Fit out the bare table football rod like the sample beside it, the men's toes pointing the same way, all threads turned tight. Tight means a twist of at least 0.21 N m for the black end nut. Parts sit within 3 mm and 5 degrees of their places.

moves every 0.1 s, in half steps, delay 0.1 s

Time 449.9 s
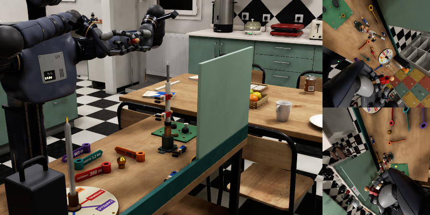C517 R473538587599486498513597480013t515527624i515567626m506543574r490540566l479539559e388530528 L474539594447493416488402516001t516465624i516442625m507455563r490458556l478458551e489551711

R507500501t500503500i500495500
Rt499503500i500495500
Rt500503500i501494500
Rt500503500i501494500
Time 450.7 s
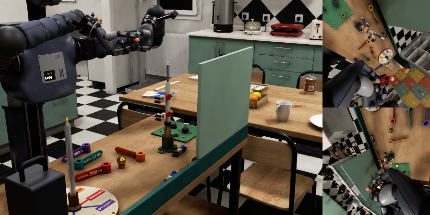C517 R475538587599487498513597480004t515532624i516559626m506543574r490540566l479539559e389530528 L474539594447493416488402516002t516465624i516442625m507455563r490458556l478458551e489551711

Ri502488496m500500497r500500497
Rt501511497m500500497r500500497l501500497
Rm500500497r500500497
Rm500500497r500500497l501501498 Lt502490497i501510497r500499500
Rm500500497r500500497l500500498 Lt501495499i501504499
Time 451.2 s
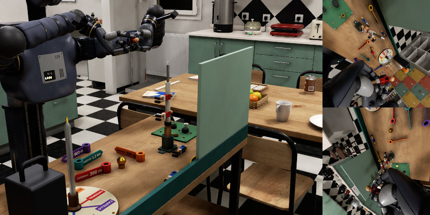C517 R475538587599487498513597480003t515533624i516558625m506544569r490540561l479539555e389530528 L474539594446493416488402516002t516465624i516442625m507455563r490458556l478458551e489551711

Lt500501500i501500500r500501500
Rm500500497r500501498l500500498 Lt500502500i500499500r500501500
Lt500503500i499497500
Rm500500497r500501498l500501498 Lt500504500i499496500
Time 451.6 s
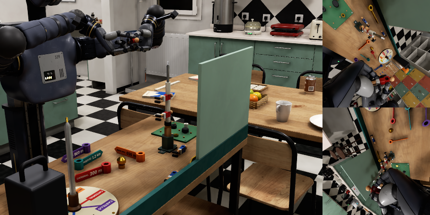C517 R475538587599486498513597480003t515533624i516558625m506544565r490540558l479540553e389530528 L474539594446493416488402516005t515467624i516440626m507455563r490458556l478458551e489551711

Lt500507500i499493500m500500502r500501502l500501501
Lm500502507r500501506l501502505
Rm500501499r499502499l500501499 Lm500501504r500501506l500501504
Li500498500m500501506r500500503l500501503
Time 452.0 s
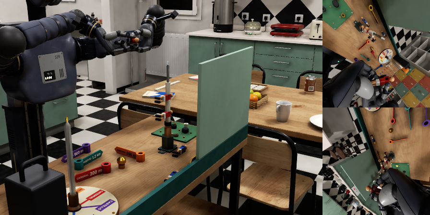C517 R475538587599486498513597480003t515533624i516558625m506544563r490541556l478541551e389530528 L474539594447493416488402516014t515474624i515433626m507456568r490459561l478460555e489551711

Lm499499504r500500502l501502503
L509500515r500500502
L520502532m500500502l501501502
R503500500492494501500 L531504547503504490500m500500502r500500502l500500502
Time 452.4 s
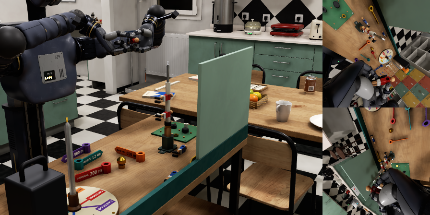C517 R475538587599486498513597480004t515533624i516558625m506545563r490542556l478542551e389530528 L476539596447493416488402516016t515474624i515432626m506456571r490459564l479462557e489551712

R508500499482488503500 L538504552503510477500r500500502
R515502497472478506500 L537504543506516461500m500500502l500499501
R519502495462468508500 L533504532509522448500l500499501
R521502494455464510500e476486491 L531502525511524442500
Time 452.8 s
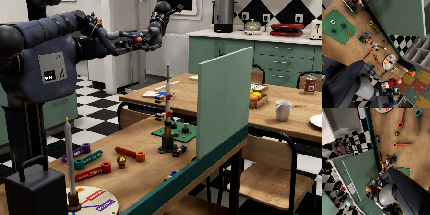C517 R477538587599490512513593466004t515533624i516558625m506545563r490542556l478542551e387530527 L483541607440508421468406514015t515474624i515432626m506456574r490459566l478461559e487552717

R524502493453462510500 L529502524513524441500
R524502496450460510500 L528502526511524439500
R525502498450462510500 L528502529510526441500
R525500498453462510500 L527504527510526441500
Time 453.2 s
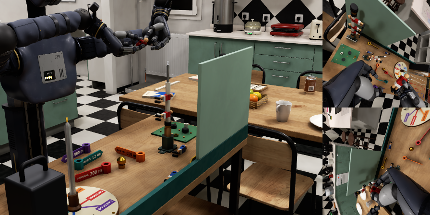C517 R482539587591507540520578440004t515533624i516558625m506545563r490542556l478542551e383528526 L490543613437542435433427517015t515474624i515432626m506456574r490459566l478461560e487548715

R527500499453462510500 L527504527510524441500e494482508
R527500499451462509500 L525504526511524439500
R526500500451462509500 L524504528511524439500
R527500502451462509500 L524504528510524441500
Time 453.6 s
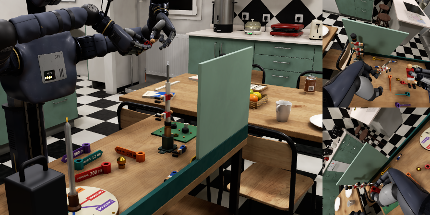C517 R487540587576531557534555424004t515533624i516558625m506545563r490542556l478542551e383525527 L496545619452572450412461527015t515474624i515432626m506456574r490459566l478461560e486545717

R528500500450462510500 L524506528510524441500
R527500502450462510500 L519506524509522451500
R526500503453462510500 L513504519506516464500
R527502504453462510500 L507502511505510478500
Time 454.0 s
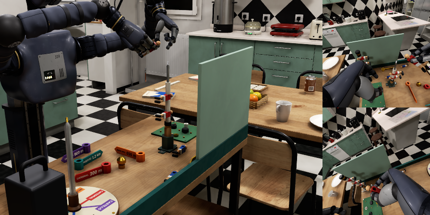C517 R492541588555558560553530421004t515533624i516558625m506545563r490542556l478542551e388522531 L502547625477589461409494541015t515474624i515432626m506456574r490459566l478461560e484546722

R527502504451462509500 L503502503502504491500
R527502504451462509500
R529502506451462509500
R529508506460468508500
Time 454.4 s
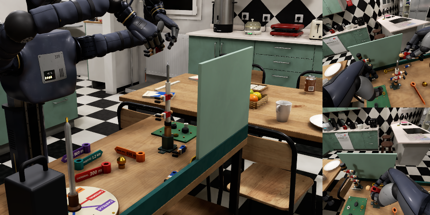C517 R498543588534581547573509432004t515533624i516558625m506545563r490542556l478542551e395520538 L503547626482591463410500544015t515474624i515432626m506456574r490459566l478461560e484547723

R527516504472478506500
R526524503485488503500
R527528502
R518522500
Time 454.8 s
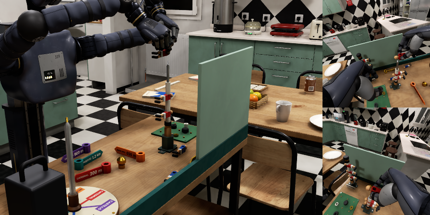C517 R504548589525590536582500443004t515533624i516558625m506545563r490542556l478542551e403521546 L503547626482591463410500544015t515474624i515432626m506456574r490459566l478461560e484547723

R507510501
hold
hold
hold
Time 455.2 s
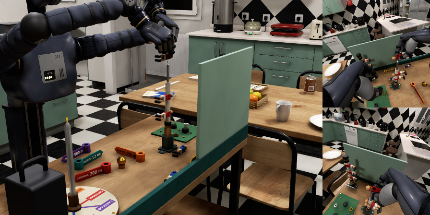C517 R505549589525590536582500443004t515533624i516558625m506545563r490542556l478542551e403522546 L503547626482591463410500544015t515474624i515432626m506456574r490459566l478461560e484547723

hold
R500510500
R500522500500498503500
R498530499502498504500
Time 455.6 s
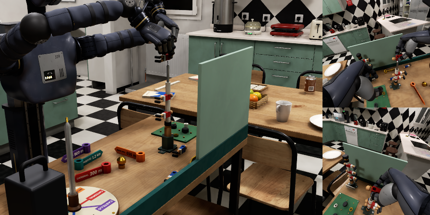C517 R505551589524590536582501443004t515533624i516558625m506545563r490542556l478542551e404523546 L503547626482591463410500544015t515474624i515432626m506456574r490459566l478461560e484547723

R498532499502500504500
R498532499
R500536500502500501500
R500550500
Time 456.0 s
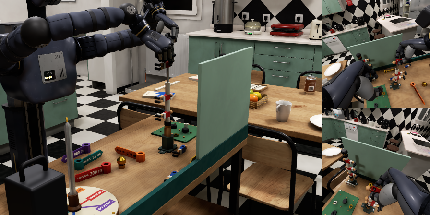C517 R505558589522590537582503443004t515533624i516558625m506545563r490542556l478542551e404525544 L503547626482591463410500544015t515474624i515432626m506456574r490459566l478461560e484547723

R500562500
R500554500
R500538500
R500518500
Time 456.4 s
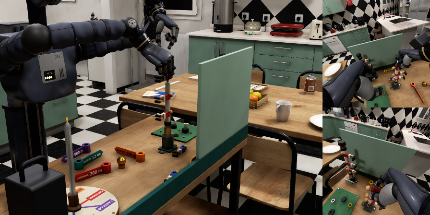C517 R505570589522590538582503443004t515532624i516558625m506545563r490542556l478542551e405530542 L503547626482591463410500544015t515474624i515432626m506456574r490459566l478461560e484547723

hold
hold
hold
Rt501506498i501495498 L503520505500494500500t500501500i500499500
Rt499500500i500499500 L510546513500486500500
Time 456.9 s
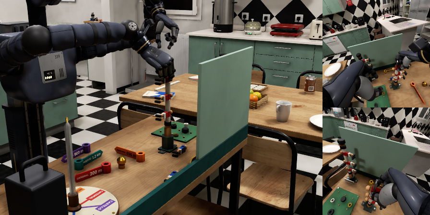C517 R505571589522590538582504443004t515533624i516558625m506545563r490542556l478542551e405531542 L503547626482591463410500544015t515474624i515432626m506456574r490459566l478461560e484547723

Rt500498500i500501500 L516574521500478500500
R499500502t500497500i499503500 L522592526500474500500
Rt500497500i499504500 L524602528500472500500
R497496497t500496500i499507500m500500502r500499502l500499501 L524604528500470500500
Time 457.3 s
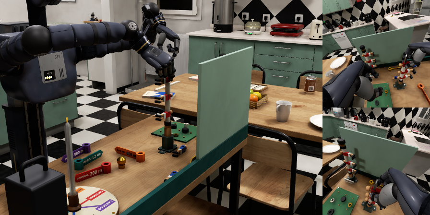C517 R505571589522590538582504443007t515530624i516560625m506545563r490542556l478542551e405531542 L506562630488591461405500530017t515475624i516431626m506456574r490459566l478461560e480552730

R490482487t501498500m500500504r501497503l501498505 L522604526502470501500
R482468472t501498500i500504500m500499507r500498506l500499504e476480485 L522604526503472500500
R466458454t500497500i500504500m500499503r500499504l501498504 L522604526501472498500e488516518
R451456436500502500500m500498505r500500503l501499504 L524604528500470500500e490512512
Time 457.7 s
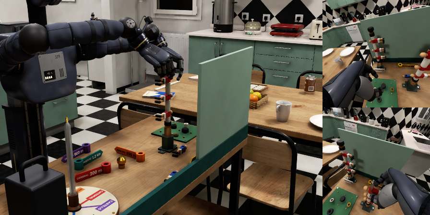C517 R502566585522590538582503443014t515527624i515567626m506544568r490540561l478540555e400527538 L513587636497592460400500506017t515475624i516431626m506456574r490459566l478461560e475558737

R436476427500506500500m500499504r500500502l501500504 L522602526500470500500
R424500422497508500500r500500502 L522602526503470500500
R421514419497510500500m500500502r500500502 L522604526503470500500
R420516421497512500500m500501502r500500502l500500501 L524600525500472500500
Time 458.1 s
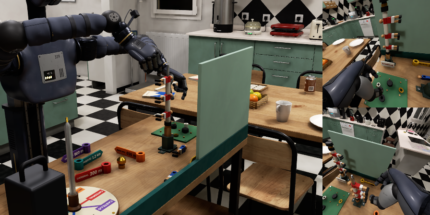C517 R490562571524590536580503440017t515524624i515570625m507543572r490540563l479539559e388526529 L517607642505592460401499487017t515475624i516431626m506456574r490459566l478461560e475561737

R422518422497512500500r500500502 L519580521500476500500
R422518422497510500500 L513556516501482498500
R420518421497510500500 L506530508
R422518425496510502500e411516473 L502508501
